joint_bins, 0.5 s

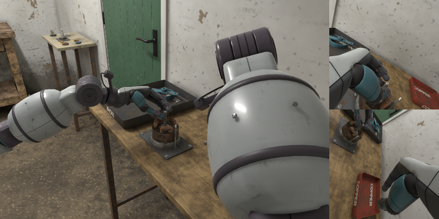R joints 52 51 -35 121 45 -69 -17, 682 -229 209, 42 -28 -86, 55 83 0, 10, tips 21 36 153, 23 79 155, 9 55 93. L joints 16 18 -12 121 21 -47 70, 651 86 112, 39 -78 -49, -89 -45 0, 16, tips 21 -40 153, 34 -76 154, 9 -76 154. Torso joints 520. Camera 194 -507 532, 54 69 -48, 79 -61 1

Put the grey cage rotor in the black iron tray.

128 128 128 128 128 128 128 23 128 128 128 128 128 128 128 128 128 127 128 128 127 128 130 127 26 128 125 128 128 130 128 128 131 128 128
